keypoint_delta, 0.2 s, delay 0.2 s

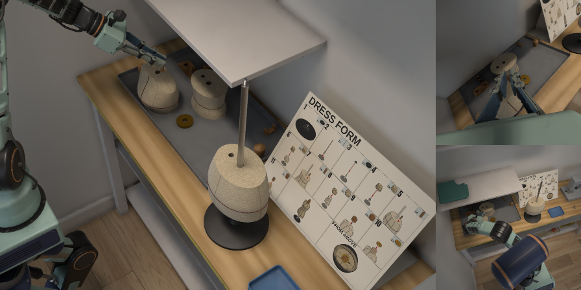R -160 963 1166, 80 61 1, 1 0 -100, 10. Base. Camera 1168, 1 75 66, 100 -1 0

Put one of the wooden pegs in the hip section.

R546482434496504438485504460 B500500500
